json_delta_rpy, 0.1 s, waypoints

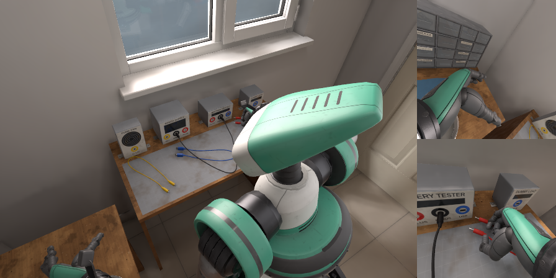R 537 -377 774, 30 27 -92, 66 -75 0, 6, tips 17 32 106, 18 62 108, 6 43 74, -10 40 66, -21 39 59. L 346 484 1005, 80 -38 -46, -41 -91 5, 96, tips 15 12 123, 21 -106 124, 4 -106 125, -13 -107 122, -28 -104 102. Base. Camera -48 397 1648, 51 -47 -73, -67 -75 2

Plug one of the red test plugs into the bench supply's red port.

{"right": {"position": {"x": 0.6, "y": 0.4, "z": -15.3}, "rotation": {"roll": -0.3, "pitch": 0.2, "yaw": 0.3}, "thumb": {"thumb_x": 0.1, "thumb_y": 0.3, "thumb_z": 0.1}, "index": {"index_x": 0.0, "index_y": -0.1, "index_z": 0.0}, "middle": {"middle_x": -0.1, "middle_y": -1.0, "middle_z": -1.4}, "ring": {"ring_x": 0.0, "ring_y": 0.1, "ring_z": -0.4}, "little": {"little_x": 0.6, "little_y": 0.2, "little_z": -0.2}}, "left": {"position": {"x": -0.2, "y": -0.1, "z": 0.5}}, "base": {"forward": 0.5, "left": -0.1, "turn_left": 0.0}}
